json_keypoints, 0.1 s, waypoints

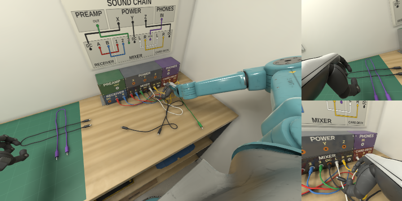R 539 -380 54, 46 41 -79, 66 -75 0, 12, tips 17 28 106, 18 66 107, 6 43 74. L 525 242 119, 38 -28 -88, -90 -32 -29, 12, tips 17 -28 107, 17 -66 108, 6 -44 74. Base. Head -33 45. Camera 150 -44 511, 59 -39 -71, -55 -84 0
{"right": {"points": [484.1, -429.1, 148.3, 528.9, -368.3, 53.7, 549.8, -391.9, 53.7], "thumb": [17.2, 28.2, 106.1], "index": [17.7, 66.0, 107.3], "middle": [6.4, 43.3, 74.4]}, "left": {"points": [479.3, 275.8, 224.6, 510.8, 236.9, 114.4, 539.5, 247.0, 123.6], "thumb": [17.5, -28.1, 106.7], "index": [17.5, -66.2, 107.8], "middle": [6.0, -43.6, 73.8]}, "base": [0.0, 0.0, 0.000], "head": [-0.577, 0.785]}

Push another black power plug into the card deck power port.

{"right": {"points": [483.7, -429.4, 148.6, 528.3, -368.5, 53.9, 549.3, -392.2, 53.9], "thumb": [17.1, 27.9, 106.2], "index": [17.6, 66.2, 107.4], "middle": [6.4, 43.7, 74.3]}, "left": {"points": [479.5, 275.2, 224.9, 510.7, 236.5, 114.6, 539.4, 246.3, 123.8], "thumb": [16.6, -27.1, 106.8], "index": [17.1, -66.4, 107.6], "middle": [5.7, -43.9, 73.8]}, "base": [-0.1, 0.0, 0.000], "head": [-0.579, 0.785]}
